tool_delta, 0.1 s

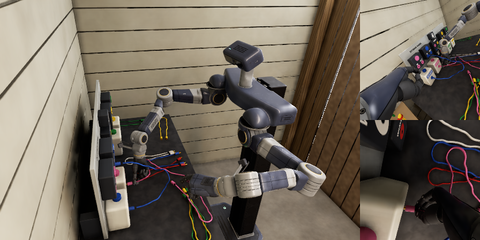R -213 950 968, -9 59 -80, 12 81 58, 0, tips 15 43 124, 23 55 126, 6 49 125, -10 41 57, -22 41 51. L 70 679 642, -21 94 27, 88 30 -37, 0, tips 32 -78 94, 29 -110 121, 5 -40 64, -10 -38 58, -22 -38 54. Base. Camera 1014, 1 51 86, 100 -2 0

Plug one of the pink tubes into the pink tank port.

R510496501500501500500t505535481i496481491m498484490r500501499l500500500 L499499500500500500500t500500500i500500500r500500501l500500500 B500500500
